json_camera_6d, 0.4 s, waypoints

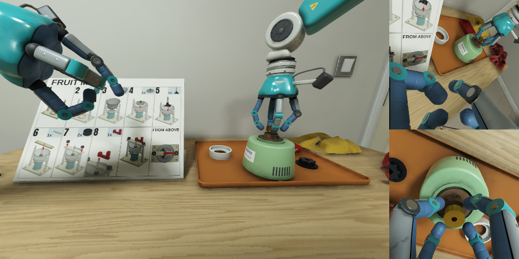R 209 -9 349, 0 97 23, -93 -8 35, 37, tips 0 -25 123, 25 0 124, 0 25 124, -25 0 123. L -126 -62 207, 73 34 60, 40 -92 4, 6, tips 0 0 123, 19 0 91, 0 -19 91, -19 0 91. Base. Camera 206, 0 -97 -24
{"right": {"position": [0.209, -0.009, 0.349], "rotation": [-0.355, 0.219, -0.909, -0.935, -0.081, 0.346], "gripper": 0.037, "thumb": [0.000, -0.025, 0.123], "index": [0.025, 0.000, 0.124], "middle": [0.000, 0.025, 0.124], "ring": [-0.025, 0.000, 0.123]}, "left": {"position": [-0.126, -0.062, 0.207], "rotation": [-0.561, -0.209, 0.801, 0.396, -0.917, 0.038], "gripper": 0.006, "thumb": [0.000, 0.000, 0.123], "index": [0.019, 0.000, 0.091], "middle": [0.000, -0.019, 0.091], "ring": [-0.019, 0.000, 0.091]}, "base": [0.000, 0.000, 0.000]}

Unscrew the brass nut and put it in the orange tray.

{"right": {"position": [0.209, -0.006, 0.349], "rotation": [-0.352, 0.219, -0.910, -0.936, -0.080, 0.343], "gripper": 0.037, "thumb": [0.000, -0.025, 0.122], "index": [0.025, 0.000, 0.123], "middle": [0.000, 0.025, 0.124], "ring": [-0.025, 0.000, 0.124]}, "left": {"position": [-0.127, -0.062, 0.206], "rotation": [-0.561, -0.209, 0.801, 0.396, -0.917, 0.039], "gripper": 0.006, "thumb": [0.000, -0.001, 0.124], "index": [0.019, 0.000, 0.091], "middle": [0.000, -0.020, 0.092], "ring": [-0.019, 0.000, 0.091]}, "base": [0.000, 0.000, 0.000]}
